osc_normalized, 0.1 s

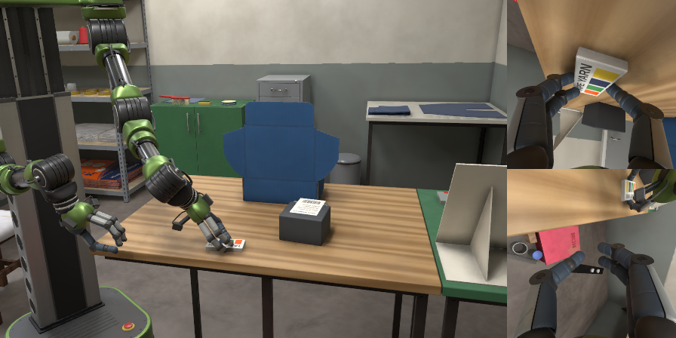R 584 -58 842, 61 50 -61, 53 32 79, 18, tips 0 -18 145, 12 17 147, -12 17 146. L 737 180 820, 48 39 -79, -73 67 -11, 41, tips 0 30 145, 12 -31 146, -12 -24 146. Base. Camera 1565 -476 1344, -70 65 -30, 68 73 -2

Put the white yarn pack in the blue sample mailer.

[0.000, 0.000, 0.000, 0.000, 0.000, 0.000, 0.71, 0.000, 0.000, 0.000, 0.000, 0.000, 0.000, 0.000, 0.000, 0.000, 0.001, 0.000, 0.055, 0.000, 0.000, 0.000, 0.61, 0.000, 0.000, 0.000, 0.000, -0.006, 0.005, 0.000, 0.000, 0.000, 0.000, 0.000, 0.000]
